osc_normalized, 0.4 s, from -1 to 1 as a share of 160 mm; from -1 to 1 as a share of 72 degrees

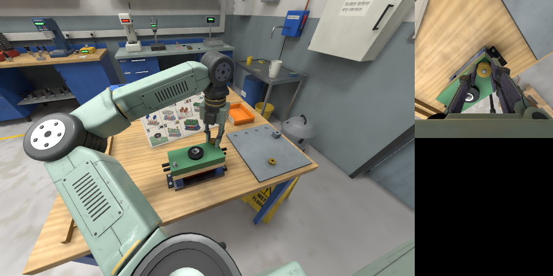R 582 -174 144, 0 0 -100, -67 -75 0, 27. Base. Camera 235 -28 496, 69 -24 -68, -33 -94 0

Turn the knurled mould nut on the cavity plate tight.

[-0.002, -0.005, -0.001, -0.004, -0.003, -0.666, 0.64, 0.000, 0.000, 0.000]
